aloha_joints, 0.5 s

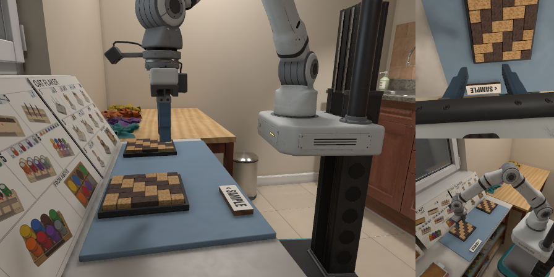R joints -45 39 89 0 52 36, 484 420 167, 0 0 -100, 15 -99 0, 55. Torso joints 488. Camera 432 945 278, -6 -97 -23, -100 6 1
[-0.781, 0.679, 1.549, 0.001, 0.914, 0.631, 0.50, 0.488]

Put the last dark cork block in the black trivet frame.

done
